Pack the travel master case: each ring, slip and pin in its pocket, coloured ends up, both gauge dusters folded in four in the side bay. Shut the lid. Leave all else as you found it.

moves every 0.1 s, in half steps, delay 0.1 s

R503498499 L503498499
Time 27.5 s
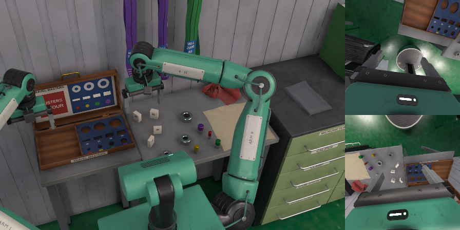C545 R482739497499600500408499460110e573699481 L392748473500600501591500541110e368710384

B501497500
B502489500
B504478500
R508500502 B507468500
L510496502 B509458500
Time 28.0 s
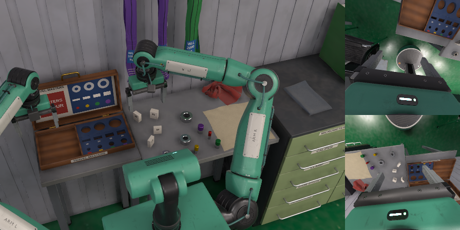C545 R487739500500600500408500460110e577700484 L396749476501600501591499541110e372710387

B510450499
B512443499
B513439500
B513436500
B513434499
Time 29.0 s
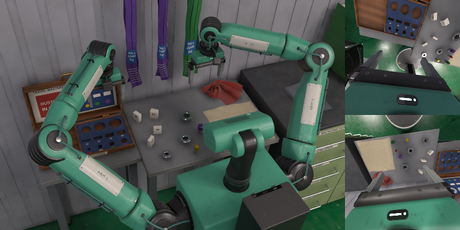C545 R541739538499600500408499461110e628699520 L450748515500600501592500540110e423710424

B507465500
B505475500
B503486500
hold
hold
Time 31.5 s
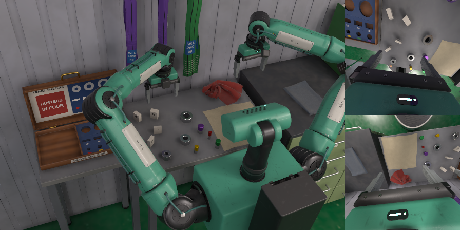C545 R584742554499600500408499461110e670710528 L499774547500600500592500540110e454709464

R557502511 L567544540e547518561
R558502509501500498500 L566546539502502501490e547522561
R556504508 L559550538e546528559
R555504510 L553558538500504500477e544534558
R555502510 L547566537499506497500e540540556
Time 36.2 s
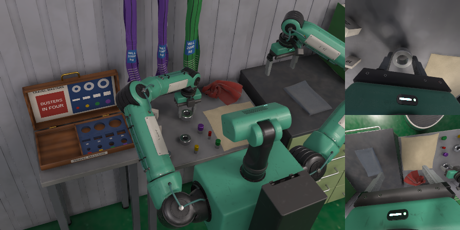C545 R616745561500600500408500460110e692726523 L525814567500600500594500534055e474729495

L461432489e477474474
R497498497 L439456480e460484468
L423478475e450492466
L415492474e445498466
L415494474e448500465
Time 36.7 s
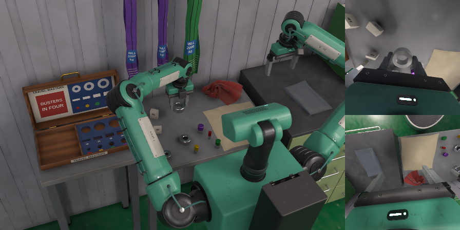C545 R616745561500600500408500460110e692726523 L513801564500600501594500534055e466722487

L417494475e451502464
L417494475e451506464
L415494474e451506462
L416494472e454508461
L416494477e457510465
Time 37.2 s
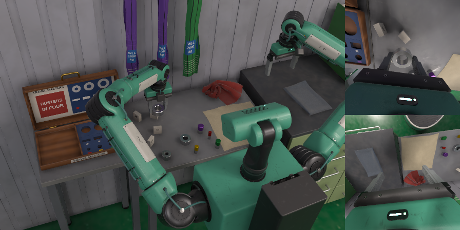C545 R616745561500600500408500460110e692726523 L491800557500600500594500533055e451722476

L417496479e453524467
L415498485e451538473
L414500491e458536476
L414498495e470524479
L416500496e478518485
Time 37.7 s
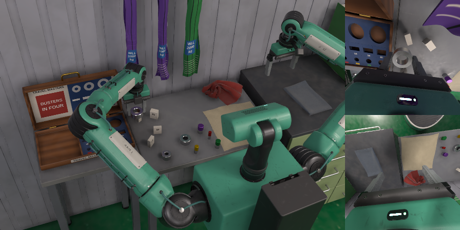C545 R615745561500600500408500460110e692726523 L467800553500600500594500534055e438728466

L415502498e481520489
L419510500e484522492
L443532500e484532501
L472548498e480548506
L492544498
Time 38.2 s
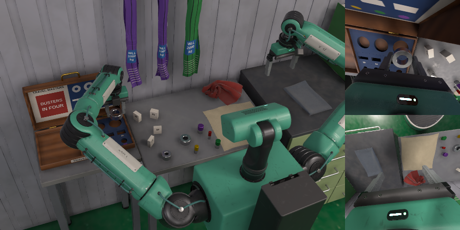C545 R615745561500600500408500460110e692727523 L446804553500600500594500534055e433734462

L497528497
L501508498
hold
hold
hold
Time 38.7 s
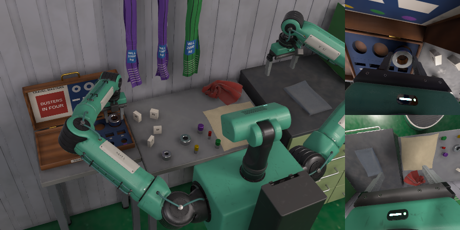C545 R615745561500600500408500460110e692726523 L445812553500600500594500534055e430740462

hold
hold
hold
L503498499
hold
L501496498
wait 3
L499500497
L499502497
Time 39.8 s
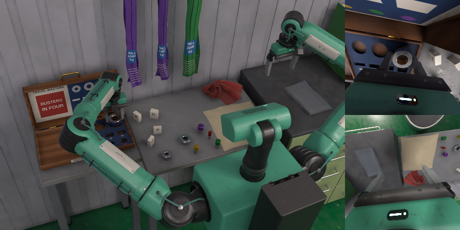C545 R615745561500600500408500460110e692726523 L445812553500600500594500534055e430740462

L499502497
L499502497
L501504498
L501506498
L501506498
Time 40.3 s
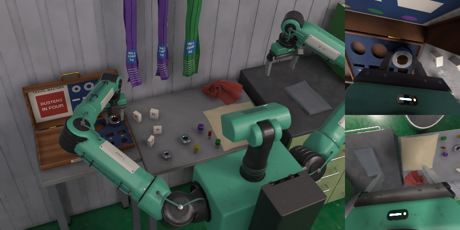C545 R615745561500600500408500460110e692726523 L445814553500600500594500534055e430741462

L500506496
L501496498
hold
hold
hold
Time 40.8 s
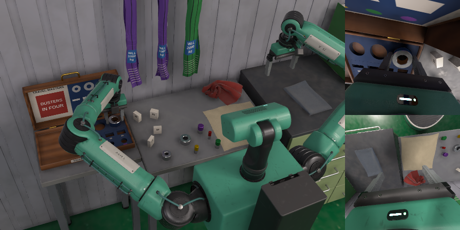C545 R615745561500600500408500460110e692727523 L445814553500600500594500534055e430741463

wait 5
L499498497
L499500497
L501502498
L501504498
L501506498
L499504497
L500504496
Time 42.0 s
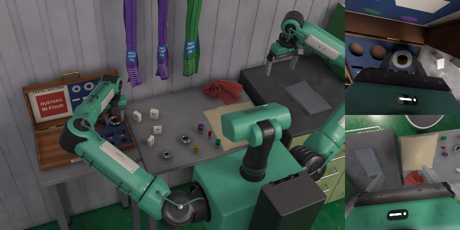C545 R615745561500600500408500460110e692726523 L445816553500600500594500534055e430742463

L502504496
L501506498
L501508498
L501496498
hold
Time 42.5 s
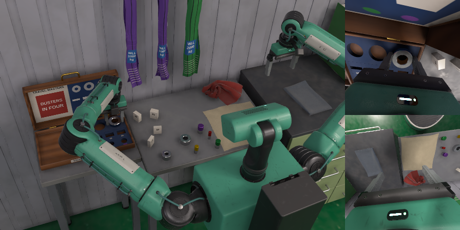C545 R616745561500600501408500460110e692726523 L445816553500600501594500534055e430742463

hold
hold
hold
hold
L499500497500500500510
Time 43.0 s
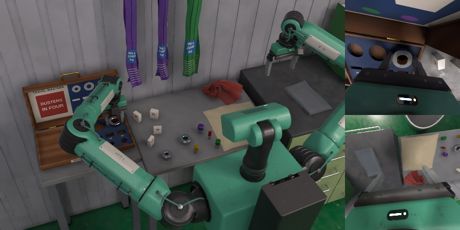C545 R615745561500600500408500460110e692726523 L445816553500600500594500534055e430742463

L499500497500500500506
hold
hold
hold
hold
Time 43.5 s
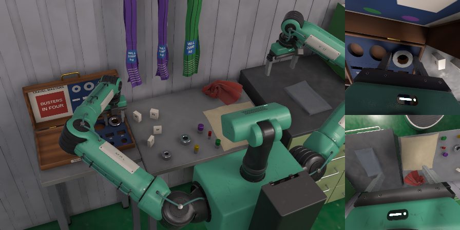C545 R615745561500600500408500460110e692726523 L445816553500600500594500534061e430742463

L503488499
L503476497
L503452497500498500500
L509436495500498500504
L533440491e513468500
L558456485498500499504
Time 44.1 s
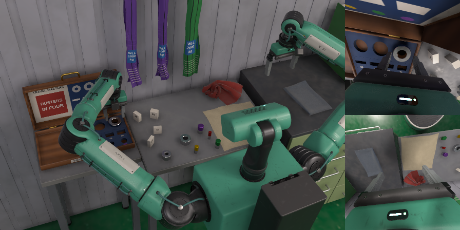C545 R615745561500600500408500460110e692726523 L446807553500600500594500535065e430739462

L576470483
L582484481
L583492479e515480509
L583496477e517480510
L584498475e518482513
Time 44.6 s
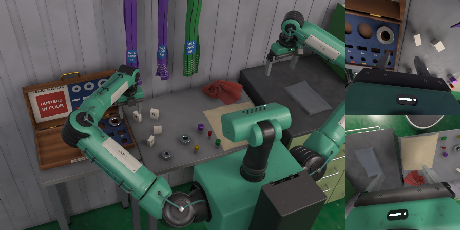C545 R615745561500600500408500460110e692726523 L466801549500600500594500534069e434732462

L583500472500500500503
L583502472
L583502472
L583502472e526484521
L582502474e529482522
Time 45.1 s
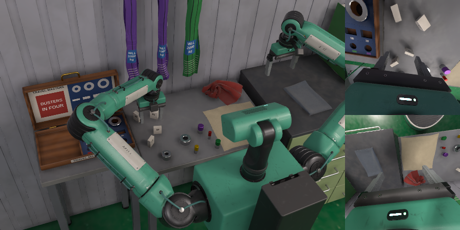C545 R616745561500600500408500460110e692726523 L489801542499600500594501535072e439728466

L583502472e530484525
L583502472e532486526
L581502472e536486528
L579506473e538488528
L568524476e535498534
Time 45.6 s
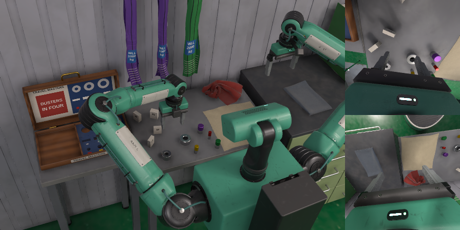C545 R616745561500600500408500460110e692726523 L511802536500600500594501535072e448722473

L555546481e530510536
L530562487e518522533
L510566493e505528527
L499552497
L499530497
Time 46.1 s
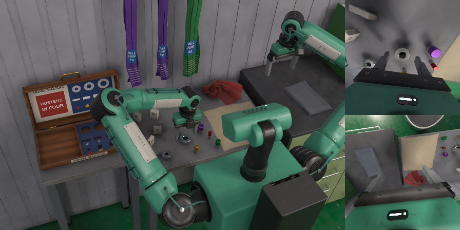C545 R616745561500600500408500460110e692726523 L523815532500600499594501535072e455725481

L499512497
L499502497
hold
L499498497500500500460
L499498497500500500460
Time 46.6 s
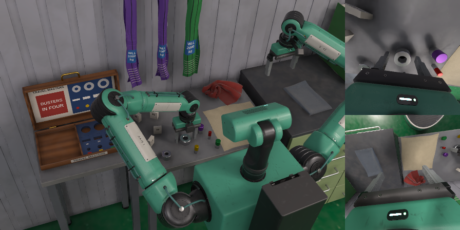C545 R616745561500600500408500460110e692726523 L523819532500600500594500535072e455727482

L499498497500500500460
L498498499501500498490
L498498499501500498490
L499498497502500501490
hold
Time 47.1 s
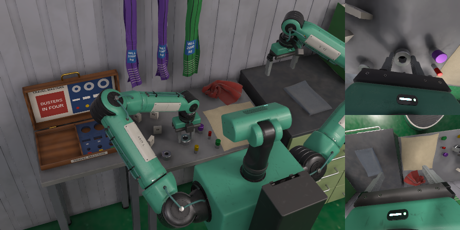C545 R616745561500600500408500460110e692726523 L523819532501600500594500535047e454727482

L499498497500500500500
hold
hold
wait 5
L496488498
L496474498
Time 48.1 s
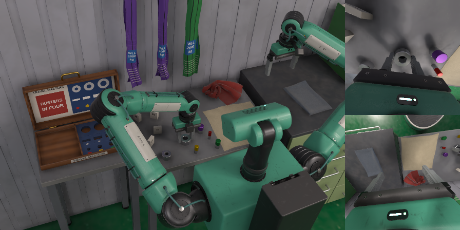C545 R616745561500600500408500460110e692726523 L523819532500600500594500535047e454727482

L499450497
L497430497e499472478
L479426502e490472469
L457434507
L431460510
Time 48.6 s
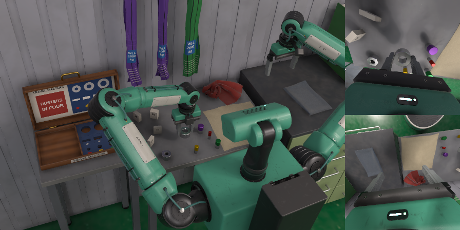C545 R616745561500600500408500460110e692726523 L521806532500600500594500535047e453722477

L415484511
L411496512e458518467
L411498512e461516469
L413498512e465518471
L410498513e467520471
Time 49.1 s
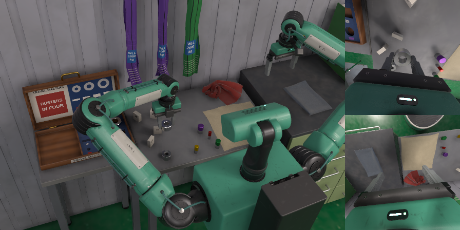C545 R615745561500600500408500460110e692726523 L500801536500600500594500535047e442724467

L410498513e469520472
L410496513e472520476
L411496512e475520477
L411498512e478520481
L413498512e481518484
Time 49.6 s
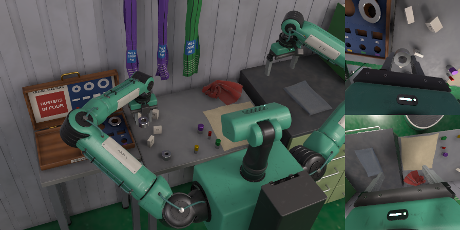C545 R615745561500600500408500460110e692726523 L476801540500600500594500535047e433730459

L413496512e484518488
L413496512e485518489
L413498512e488518492
L412498514e490518498
L410498513e493518501
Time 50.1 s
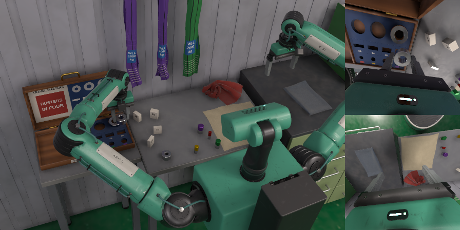C545 R615745561500600500408500460110e692726523 L452801544500600500594500535047e428734454

L413500512e494518504
L420506511e495520506
L444530507e495524511
L471550502e495528511
L489548499e498522510
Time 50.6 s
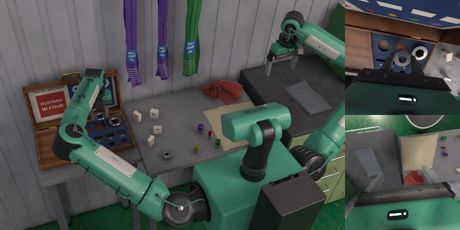C545 R615745561500600500408500460110e692726523 L430805547500600500594500535047e426740454

L498528499
L503510499
hold
hold
hold
hold
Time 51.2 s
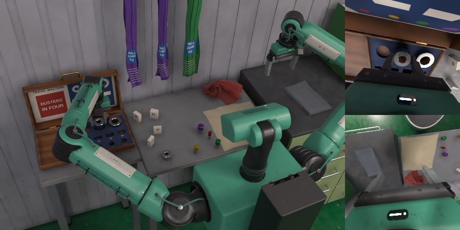C545 R615745561500600500408500460110e692727523 L429813547500600500594500535047e426743455

hold
L502496496
hold
L501496498
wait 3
L502498496
hold
L502498496
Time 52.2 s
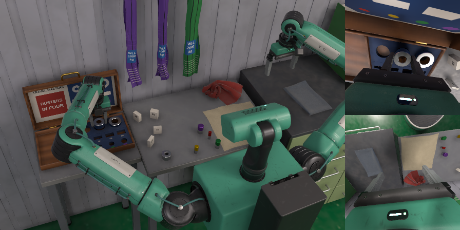C545 R615745561500600500408500460110e692727523 L429813547500600500594500535047e426743455

L502500496
L501502498
L501504498
L501504498
L501506498
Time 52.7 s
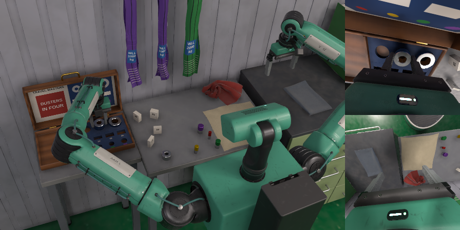C545 R615745561500600500408500460110e692727523 L429814547500600500594500535047e425743455

L501506498
L501506498
L501506498
L501506498
L499508497500500500500
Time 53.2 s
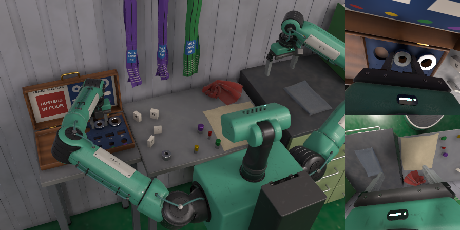C545 R615745561500600500408500460110e692727523 L429816547500600500594500535047e425745455

hold
L499510497
hold
L499498497500500500500
hold
hold
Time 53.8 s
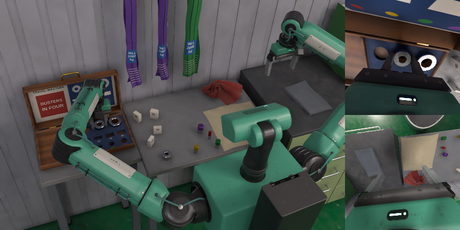C545 R615745561500600500408500460110e692727523 L429816547500600501594500535047e425745455

hold
hold
hold
L501500498498500499510
L502500496498500499505
hold
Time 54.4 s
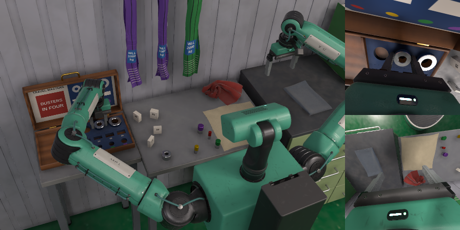C545 R615745561500600500408500460110e692727523 L429816547500600500594500535047e425745455

hold
hold
hold
L501490498
L501476498
L503452499
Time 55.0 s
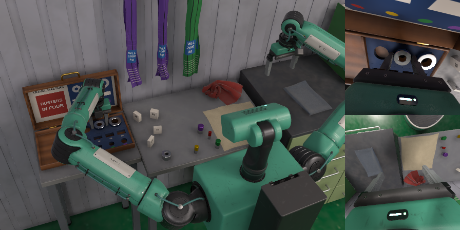C545 R615745561500600500408500460110e692727523 L429815547500600500594500535052e425745455

L509436495500500500505
L534440485e507470490
L559458472500500500504e505470485
L575476466e503474484
L580488464500500500503
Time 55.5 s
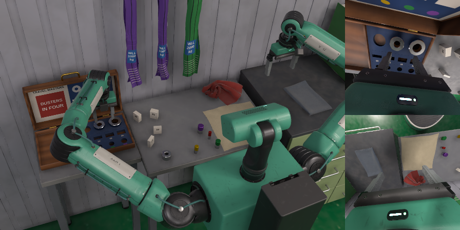C545 R615745561500600500408500460110e692727523 L438802543500600500594500535061e426738452

L581494463
L580498460
L579498457
L577498457e505484494
L577500457
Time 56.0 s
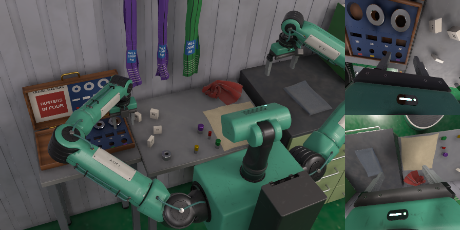C545 R615745561500600500408500460110e692727523 L460802533500600500594500535064e426734448

L577500457
L578500455
L578500455e512482508
L577500457e515478511
L578500455e517480515
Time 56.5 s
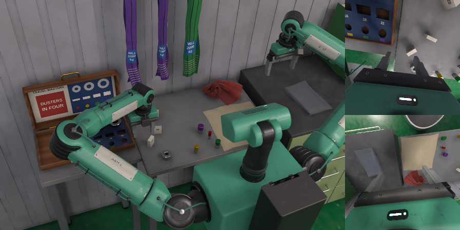C545 R615745561500600500408500460110e692726523 L481802522500600500594500535064e428730447

L578500455e518482517
L576504456e521482521
L566524462
L552546469
L528562482
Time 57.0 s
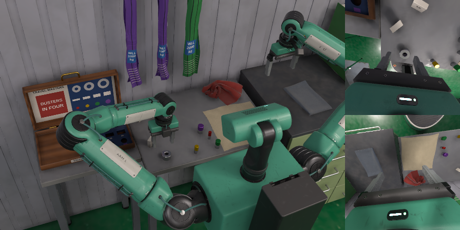C545 R616745561500600500408500460110e692727523 L501806511500600500594500535064e433724452

L510566492
L500552496e502516521
L499530497e504510515
L499512497
hold
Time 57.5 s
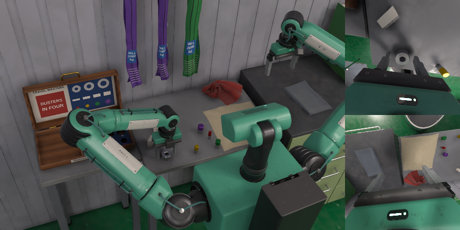C545 R615745561500600500408500460110e692726523 L503819510500600500594500535064e434728459

hold
L501498498500500500460
L501498498500500500460
L499498497502500501460
L498498499502500501462
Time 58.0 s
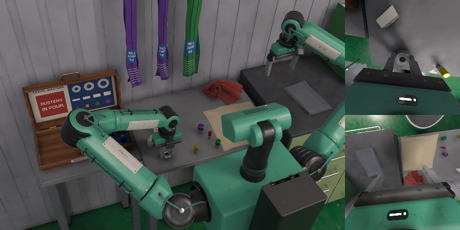C545 R616745561500600500408500460110e692727523 L503819510500600500594500535038e434729459

hold
hold
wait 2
L499488497
L499474497
L501452498
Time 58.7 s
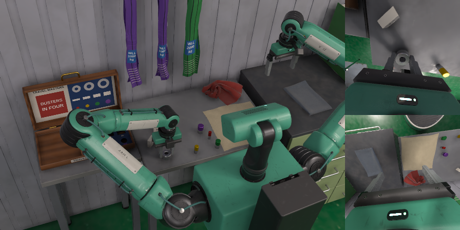C545 R615745561500600500408500460110e692727523 L503818510500600500594500535038e434729459

L498432499
L480426504e495480467
L461434513e489488462
L439460522e481506465
L421486527e474522470
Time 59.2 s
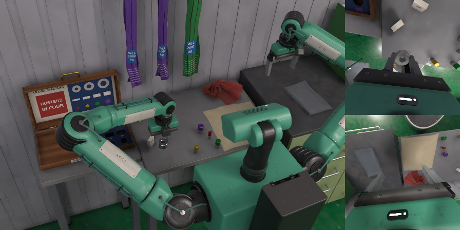C545 R616745561500600500408500460110e692727523 L498802512500600501594500535038e433724451

L414498529e474526475
L416498529500500500500e480522477
L419498528e482520481
L417498528e484520486
L417498528e485520489
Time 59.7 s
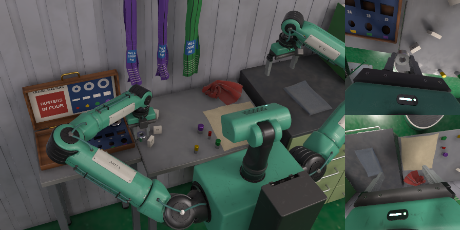C545 R615745561500600500408500460110e692727523 L475801520501600500594500534038e426730443

L416498529e490518493
L416498529
L419498528
L419496528
L419496528
